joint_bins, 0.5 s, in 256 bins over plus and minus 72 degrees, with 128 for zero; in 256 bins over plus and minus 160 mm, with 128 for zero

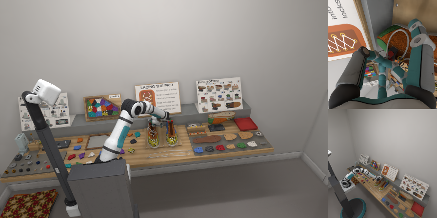R joints 41 40 93 72 50 136, 678 -292 158, 71 35 -61, -57 79 -22, 0, tips 0 -8 133, 89 -29 145, 5 3 130, -6 8 134, -89 -29 145. Torso joints 693. Base. Camera -833 -279 1203, 85 -6 -53, -10 -99 -5

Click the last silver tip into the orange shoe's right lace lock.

128 130 128 129 127 126 2 128 128 128 128 128 128 128 128 128 128 128 128 128 128 128 128 128 128 128
